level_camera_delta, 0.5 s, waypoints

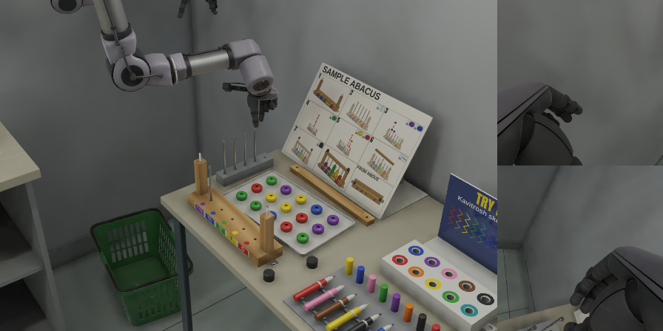R 19 902 1589, 0 100 2, 15 -2 99, 19, tips 15 30 124, 22 64 125, 5 64 125, -11 40 67, -27 37 59. L -174 758 2058, 0 100 0, -93 0 -36, 96, tips 15 12 123, 26 -105 124, 5 -106 125, -16 -106 122, -40 -102 103. Base. Camera 1073, 0 55 83, 100 0 0

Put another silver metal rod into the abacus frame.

R499526499500500500493t501506499i500497499m500497499r500500498l500500500 B500500500
